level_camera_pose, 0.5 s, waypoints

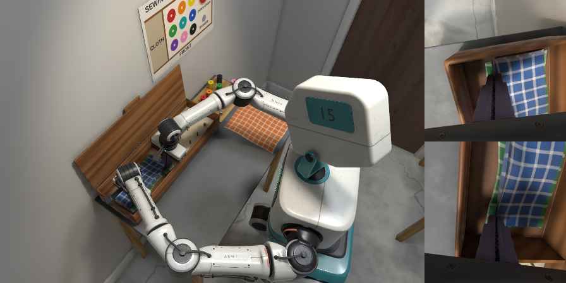R -168 1068 647, -13 99 9, -82 -15 55, 2. L -278 1070 481, -13 99 9, -82 -16 54, 2. Base. Camera 1107, 1 81 58, 100 -1 0
R458767412487599509418485555002 L431768370487599509418484554002 B500500500

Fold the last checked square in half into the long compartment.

R461767410495600503417494555014 L433768369495600504417494555014
